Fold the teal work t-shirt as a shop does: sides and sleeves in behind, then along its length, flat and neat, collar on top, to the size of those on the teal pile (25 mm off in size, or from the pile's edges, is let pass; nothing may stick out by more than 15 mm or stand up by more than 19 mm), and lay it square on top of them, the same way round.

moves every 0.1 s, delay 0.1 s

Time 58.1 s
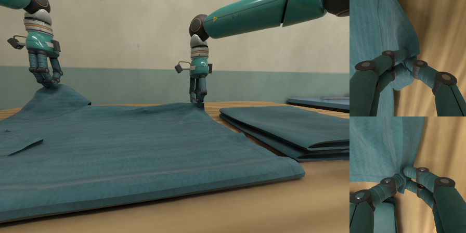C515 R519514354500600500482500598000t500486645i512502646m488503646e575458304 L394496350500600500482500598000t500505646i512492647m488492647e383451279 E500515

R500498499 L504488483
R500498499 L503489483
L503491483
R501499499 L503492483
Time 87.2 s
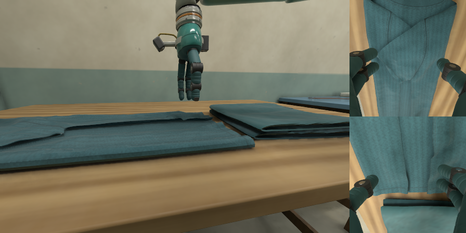C515 R507504321502600492487509599087t500447645i512551647m488551647e577452303 L390484300500600500481500598086t500552646i512449646m488449647e365440232 E500515

R493509504504497501500 L486520498
R494509502503498501500 L488521498
R496509502503498501500 L491521499
R498509502 L494520499
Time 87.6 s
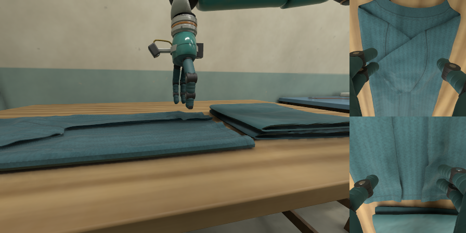C515 R504508323501600497483503599087t500447645i512551647m488551647e575454303 L384493299500600500481500598086t500552646i512449646m488449647e366437227 E500515

R499508501502499500500 L496519499
R499507500502499500500 L497517499
R499506500 L498514499
L500507500
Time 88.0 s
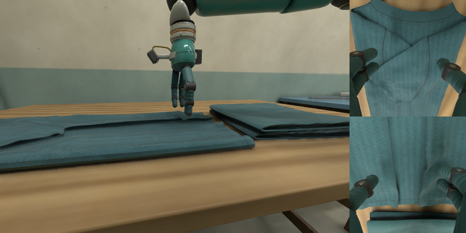C515 R504511323501600500482500598087t500447645i512551647m488551647e575456303 L382500299500600500481500598086t500552646i512449646m488449647e366436227 E500515

R500501500 L500502500
hold
hold
R500501500 L502503500
R500503500501499501500e503498499 L505507501
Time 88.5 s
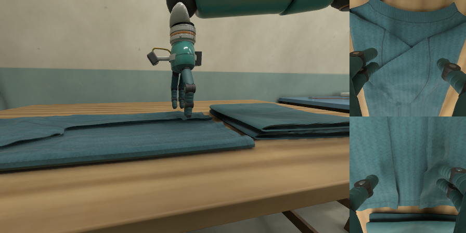C515 R504512323501600500482500598087t500447645i512551647m488551647e575456304 L382502299500600500481500598086t500552646i512449646m488449647e366436227 E500515

R500505500 L506511501
R500505501 L506512501
R500507501 L506514501
R500506501 L506515501
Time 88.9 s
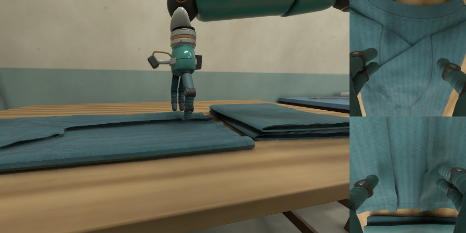C515 R504514324500600501481499598087t500447645i512551647m488551647e576457303 L385507300500600500481500598086t500552646i512449646m488449647e366437228 E500515

R500506500 L505516501
R500506500 L504516501
R500507500 L503516500
R500506500 L502514500
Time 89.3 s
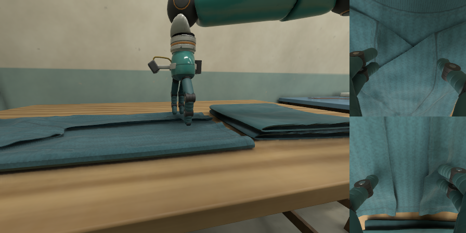C515 R504517324500600501481499598087t500447645i512551647m488551647e576458304 L387514300500600500481500598086t500552646i512449646m488449647e365439230 E500515

R500505500 L501512500500500501500
R500503501 L500510500
R500502501 L500506500
hold
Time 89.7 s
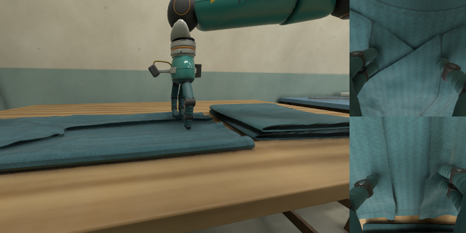C515 R504519324500600501481499598087t500447645i512551647m488551647e576459304 L387519300499600500481500598086t500552646i512449646m488449647e365440232 E500515

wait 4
R500501500 L500501500
hold
R500501499 L500501500
R500501499 L500501500
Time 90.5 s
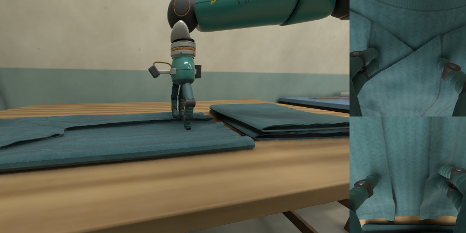C515 R504519324500600501481499598087t500447645i512551647m488551647e576460304 L387519300499600500481500598086t500552646i512449646m488449647e365441232 E500515

R500501500
R500501500 L500501500
R500502500 L500501500
L500501500
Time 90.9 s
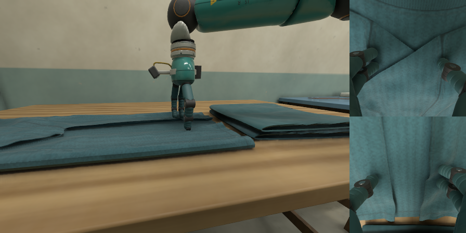C515 R504520324500600501481499598087t500447645i512551647m488551647e576460304 L387520300499600500481500598086t500552646i512449646m488449647e365441232 E500515

R500501500 L500501500
R500501500 L500501500
hold
hold
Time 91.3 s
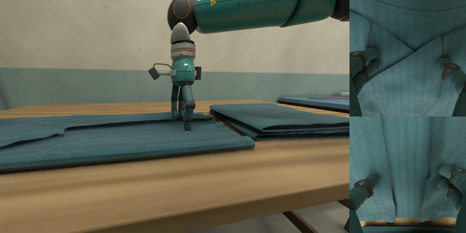C515 R504520324500600501481499598087t500447645i512551647m488551647e576460304 L387520300499600500481500598086t500552646i512449646m488449647e365441232 E500515

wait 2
R500501500 L500501500
hold
R500501500 L500502500
R500501500
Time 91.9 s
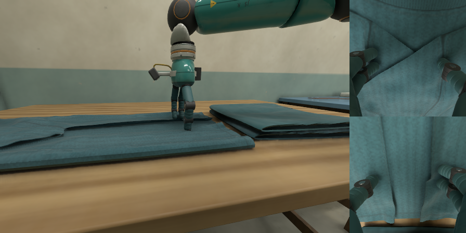C515 R504521324500600501481499598087t500447645i512551647m488551647e576460304 L387521300499600500481500598086t500552646i512449646m488449647e365441232 E500515

R500502500 L500501500
L500501500
R500501500 L500502500
R500501500
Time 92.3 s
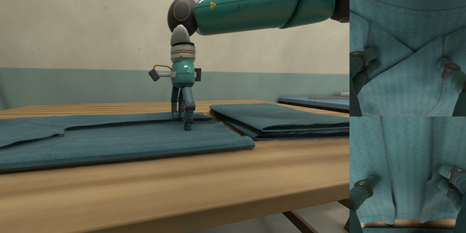C515 R504521324500600501481499598087t500447645i512551647m488551647e576461304 L387521300499600500481500598086t500552646i512449646m488449647e365441232 E500515

R500502500 L500501500
L500501500
R500501500
R500501500 L500501500
Ri500501500
R500501500
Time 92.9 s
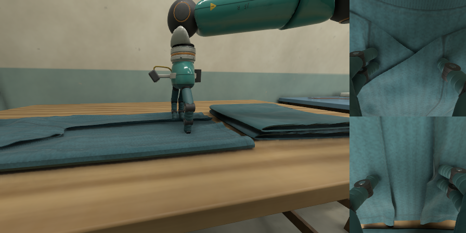C515 R504522324500600501481499598087t500448645i512551647m488551647e576461304 L387522300499600500481500598087t500553646i512449646m488449647e364441233 E500515

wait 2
Rt500491500i500510500m500509500 L500501500t500508500i500492501m500492500
R500501500t500480499i500520499m500519499 Lt500517499i500481500m500481499
Rt500475498i500528497m500528497 Lt500526497i500475499m500475499
Rt500483499i500524496m500524496 Lt500519498i500479498m500478498
Rt500494500i500516496m500516496 Lt500509499i500483495m500483495
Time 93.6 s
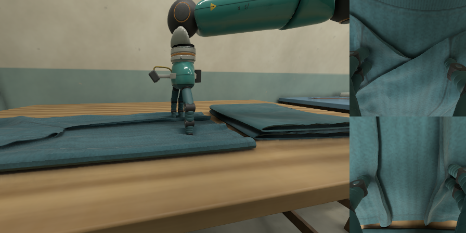C515 R504522324500600501481499598122t500430645i512570646m488569646e576461304 L387522300499600500481500598119t500568645i512432647m488432647e364441233 E500515

R500501500t500499501i500498501m500500501 Lt500502500
Rt500502501i500491503m500492503 L500501500t500498501i500501500m500501500
Rt500503501i500491503m500491503 Lt500498501i500507503m500507503
R500501500i500495502 L500501500t500497501i500509503m500508503
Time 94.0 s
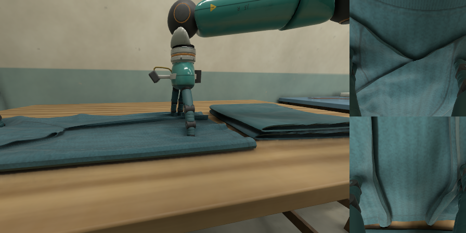C515 R504522324500600501481499598126t500423645i512581644m488582644e576461304 L387522300499600500481500598126t500578644i512417643m488417643e365441233 E500515

Rt500503501i500497501m500497501 L500501500t500497501m500506502
Ri500497501 Lt500497502i500505502m500504502
Ri500497501m500498501 Lm500503502
Rt500502501 Lm500504502
